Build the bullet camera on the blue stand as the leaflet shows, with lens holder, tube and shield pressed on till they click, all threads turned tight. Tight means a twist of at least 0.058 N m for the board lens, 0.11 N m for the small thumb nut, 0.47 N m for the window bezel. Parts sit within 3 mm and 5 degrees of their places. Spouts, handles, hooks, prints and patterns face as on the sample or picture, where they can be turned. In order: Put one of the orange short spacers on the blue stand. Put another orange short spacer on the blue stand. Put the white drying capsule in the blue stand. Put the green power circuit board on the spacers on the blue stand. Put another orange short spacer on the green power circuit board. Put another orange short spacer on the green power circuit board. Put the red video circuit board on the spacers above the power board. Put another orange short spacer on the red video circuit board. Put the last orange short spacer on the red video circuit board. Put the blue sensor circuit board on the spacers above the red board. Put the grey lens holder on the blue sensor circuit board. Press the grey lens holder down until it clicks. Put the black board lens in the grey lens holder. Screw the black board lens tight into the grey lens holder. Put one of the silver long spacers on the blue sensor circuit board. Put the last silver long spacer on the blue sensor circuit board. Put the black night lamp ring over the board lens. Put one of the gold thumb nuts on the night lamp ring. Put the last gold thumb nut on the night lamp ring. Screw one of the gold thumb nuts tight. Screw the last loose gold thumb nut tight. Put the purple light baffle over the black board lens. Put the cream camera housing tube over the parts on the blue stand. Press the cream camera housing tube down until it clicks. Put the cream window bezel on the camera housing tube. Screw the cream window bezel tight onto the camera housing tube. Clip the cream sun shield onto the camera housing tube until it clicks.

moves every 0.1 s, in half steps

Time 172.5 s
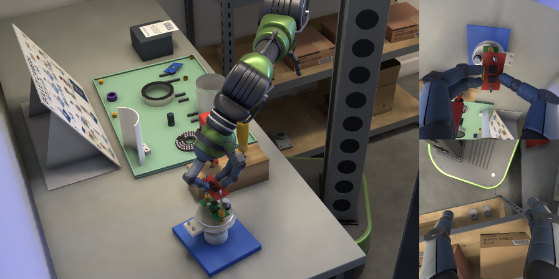C539 R550814724493599485405488470126t500425646i512574647m488574647e565676713 L490722477496600494416494447023t500523630i512483631m488483630e534669572

L501560502
L501550502
L501536502m500503499
Lt500499500i500501500m500501500
L501508502t500501500i500499500m500499500
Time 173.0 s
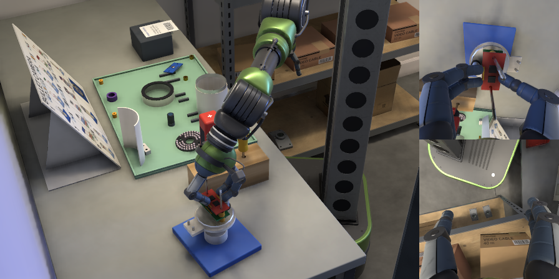C539 R550814724492599485405488470126t500425646i512574647m488574647e565676713 L490732477496600494416494447023t500523630i512483631m488483630e534669571

Lt500503500i500498500m500498500
Li500497500m500497500
Lt500501500i500495500m500495500
Lt500499500
hold
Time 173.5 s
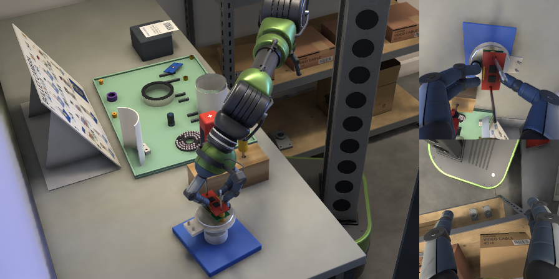C539 R550814724492599485405488470126t500425646i512574647m488574647e565676713 L490732477496600494416493447030t500525630i512479631m488479630e534669572

hold
Lt500499500
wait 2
L501478502
L501456502
L501428502
L501414502
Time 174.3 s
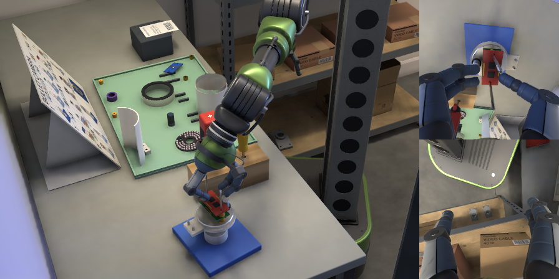C539 R550814724493599485405488470126t500425646i512574647m488574647e565676713 L490727477496600493416493447029t500524630i512477631m488477630e534669572

L502416500
L502432500
L502456500
hold
L501490502
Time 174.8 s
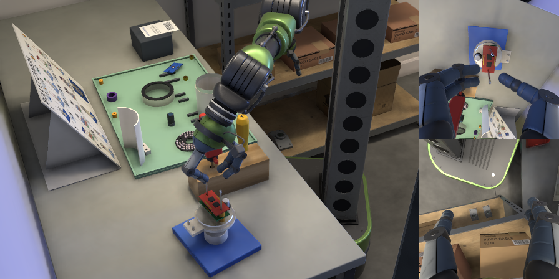C539 R550814724493599485405488470126t500425646i512574647m488574647e565676713 L490715477496600493416493446029t500524630i512477631m488477630e534669571

hold
hold
hold
Lt500502502i500498502m500498502
Lt500513511i500487510m500487511
Lt500532517i500469516m500469517
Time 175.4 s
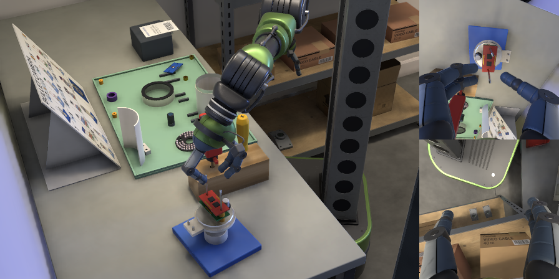C539 R550814724492599485405488470126t500425646i512574647m488574647e565676713 L490714477496600494416493447044t500531636i512470637m488470637e534669571

Lt500543514i500461514m500461514
Lt500537505i500466506m500466506
hold
Lt500509498i500487498m500487498
Li500493499m500493499
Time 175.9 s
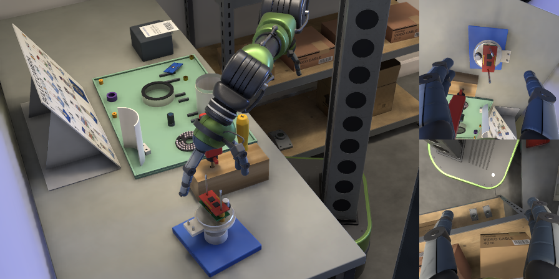C539 R550814724493599485405488470126t500425646i512574647m488574647e565676713 L490714477496600494416493447126t500574645i512429647m488429647e534669571

Lt500502500
L497490503500502500500t500491500i500510500m500510500
L488472507500504500500t500488500i500512500m500512500
L462460522500510500500t500489500i500511500m500511500
L427460540500520500500t500489499i500510499m500510499
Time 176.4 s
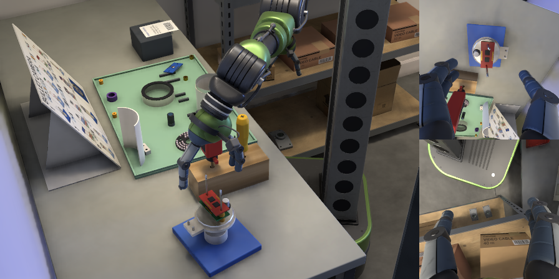C539 R550814724492599485405488470126t500425646i512574647m488574647e565676713 L487711478496600494414494449107t500563646i512439647m488439647e533669571

L400468561502528499500t500489500i500511500m500511500
L388476576502532499500t500489500i500511500m500511500
L386482591502532499500t500488500i500512500m500512500
L392488600502532499500t500488500i500512500m500511500
L399494608502532499500t500489500i500512500m500511500
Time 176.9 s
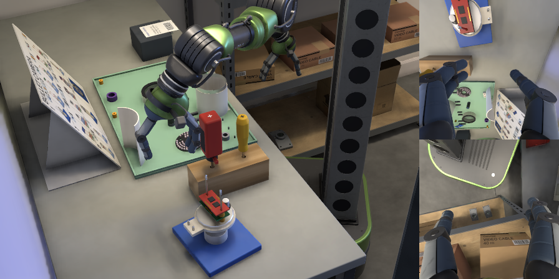C539 R550814724493599485405488470126t500425646i512574647m488574647e565676713 L465707494497600496405496469072t500545646i512456647m488456647e527669574

L408498614502532499500t500488500i500512500m500512500
L414502622502530499500t500488500i500512500m500512500
L421506627502530499500t500488500i500512500m500512500
L428510631502528499500t500488500i500512500m500512500
L434514632502526499500t500488500i500512500m500512500
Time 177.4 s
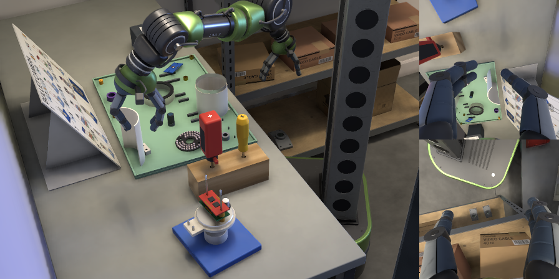C539 R550814724493599485405488470126t500425646i512574647m488574647e565676713 L447708519498600497401498489038t500528646i512473647m488473647e524671583

L440516634502526499500t500488500i500512500m500512500
L443518637502524499500t500496499i500503499m500503499
L447520638502524499500t500497500i500503500m500503500
L451524639500522498500t500498499i500502499m500502499
L455526639500522498500t500494498i500505499m500505499
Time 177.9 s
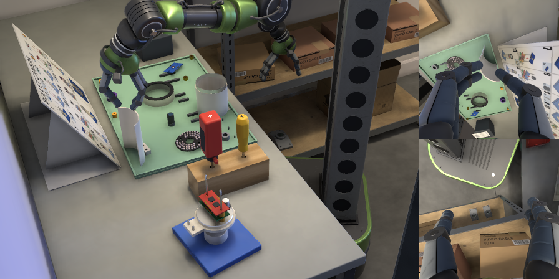C539 R550814724493599485405488470126t500425646i512574647m488574647e565676713 L436713546500600498400500506021t500519645i512481646m488481646e524673592

L457528640500520498500t500499500i500501500m500501500
L459530640502520499500t500497500i500502500m500502500
L459532640503520497500t500501501i500500501
L459532638503520497500t500499500i500502500
L459534638500520498500t500501500i500500501
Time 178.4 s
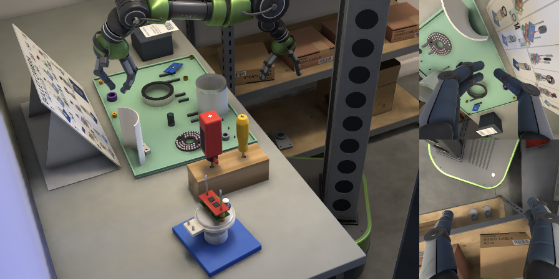C539 R550814724493599485405488470126t500425646i512574647m488574647e565676713 L427719575502600499402502520016t500517645i512484646m488483646e524674599

L459536638502518499500
L459538638500518498500i500499500
L459540638502518499500
L458542636500518498500
L458544634500520498500
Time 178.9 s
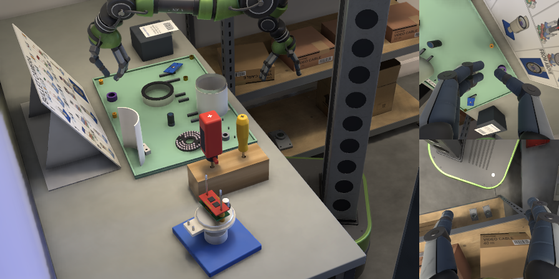C539 R550814724493599485405488470126t500425646i512574647m488574647e565676713 L418727602504600499406504533017t500518645i512483647m488483646e520673604

L454544633500518498500
L453548631502518499500
L450552628502518500500
L447558621502518500500
L447564613500518500500
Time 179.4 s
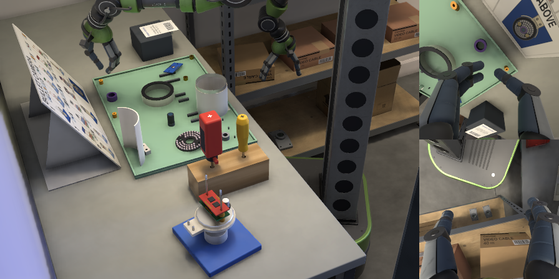C539 R550814724493599485405488470126t500425646i512574647m488574647e565676713 L408738628505600498411505545017t500518645i512483647m488483646e507668611

L454564592500514500500
L466560566500510500500
L481546537
L494528517
hold
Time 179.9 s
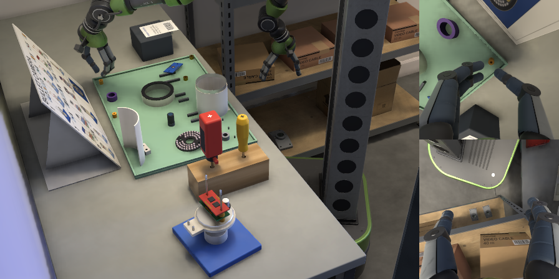C539 R550814724493599485405488470126t500425646i512574647m488574647e565676713 L402749639505600498413506550017t500518645i512483647m488483646e494661617

hold
hold
hold
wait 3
L503498497
hold
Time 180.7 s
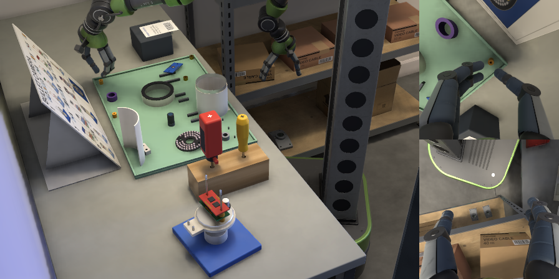C539 R550814724493599485405488470126t500425646i512574647m488574647e565676713 L402749639505600498413505550017t500518645i512483647m488483646e494660617

hold
hold
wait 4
L500512500
L498524501
L498530501
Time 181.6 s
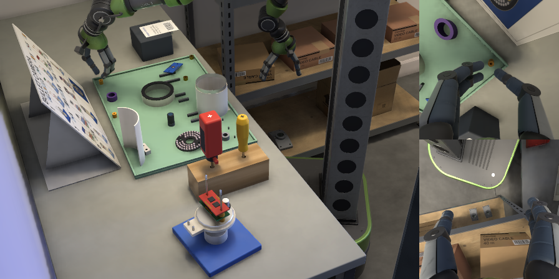C539 R550814724492599485405488470126t500425646i512574647m488574647e565676713 L402750639505600498413505550017t500518645i512483647m488483646e492660617

L498530501
L500524502
L502522500
hold
L502506499
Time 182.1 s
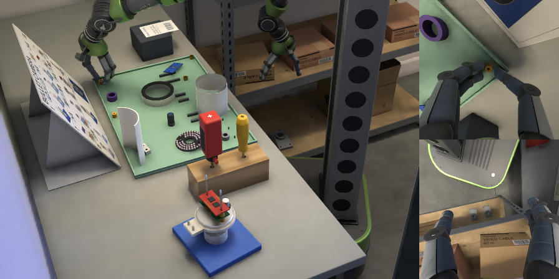C539 R550814724493599485405488470126t500425646i512574647m488574647e565676713 L401756639505600498413506550017t500518645i512483647m488483646e487656618

hold
Lt500501501
hold
Lt500498501i500504500m500503501
Lt500496500i500505500
Lt500495500m500504500
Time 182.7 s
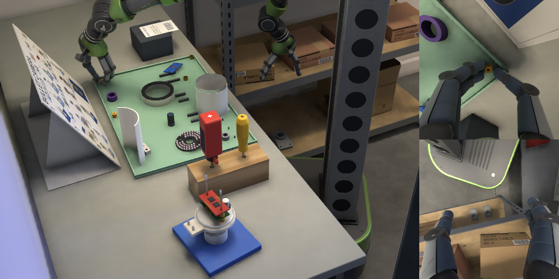C539 R550814724493599485405488470126t500425646i512574647m488574647e565676713 L401756639505600498413505550014t500516646i512485647m488485647e487655618

Lt500495500i500505500m500506500
Lt500495500i500505500m500506500
Lt500497500i500502500m500505500
L504500499t500500499i500500499m500506500
Lt500497499i500503499m500501499
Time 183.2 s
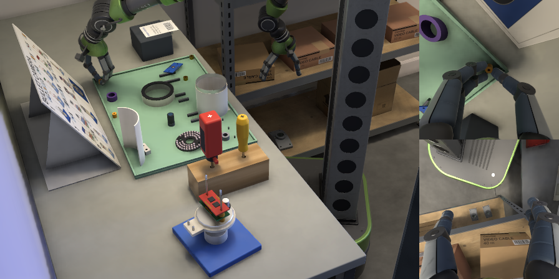C539 R550814724493599485405488470126t500425646i512574647m488574647e565676713 L401756639505600498413505550005t500512646i512488647m488492647e487655618

Lm500500499
hold
hold
L504496499
L504494499
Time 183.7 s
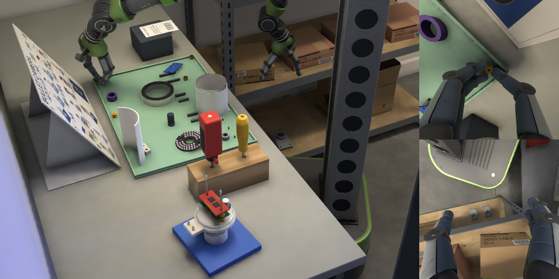C539 R550814724493599485405488470126t500425646i512574647m488574647e565676713 L401756639505600498413505550004t500512646i512488647m488492646e487655618

hold
hold
hold
hold
L503480495
L510464484
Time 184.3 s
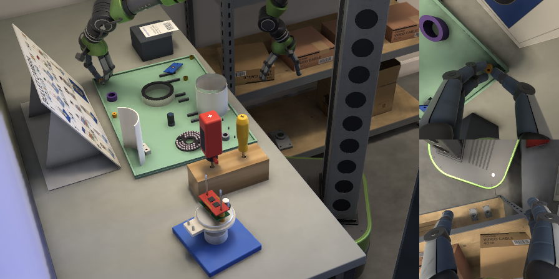C539 R550814724493599485405488470126t500425646i512574647m488574647e565676713 L401755639505600498413505550004t500511646i512488647m488492646e488656618

L525452456
L540446425500496500500
L552444399500492500500
L556442384500488500500
L558442376500486500500
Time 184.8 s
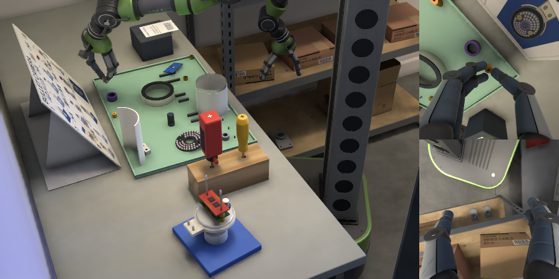C539 R550814724492599485405488470126t500425646i512574647m488574647e565676713 L408745625505600498412505547004t500511646i512488647m488492646e505667610

L558440374500486500500
L559440372500486498500
L558440374500486498500
L558440374499486498500
L556442373498486500500
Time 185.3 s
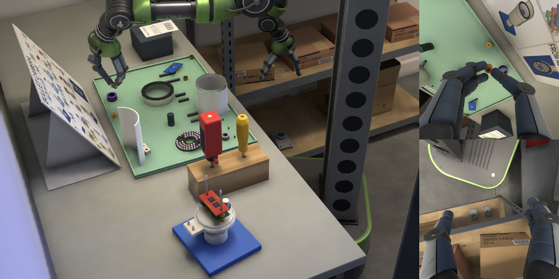C539 R550814724493599485405488470126t500425646i512574647m488574647e565676713 L418734602505600499408505539004t500511646i512488647m488492646e519673604

L557442372498488500500
L555442371498488500500
L557442372500488498500
L557442372500486500500
L557444372498486500500
